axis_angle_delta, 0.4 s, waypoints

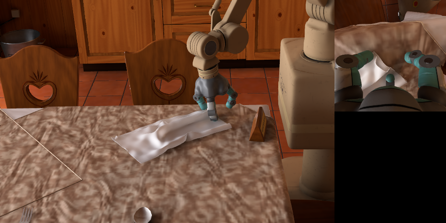R 416 322 794, -17 -7 -98, -78 62 9, 70, tips 0 -49 119, 38 22 118, -38 22 118. Camera 423 1849 1603, 8 -88 -47, -100 -7 -5

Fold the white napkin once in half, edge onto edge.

position: -0.1 0.3 -0.1; rotation: -0.18 0.29 -0.94 2.1; gripper: 8.3; thumb: 0.0 -0.5 0.1; index: 0.8 0.4 0.2; middle: -0.9 0.5 0.2
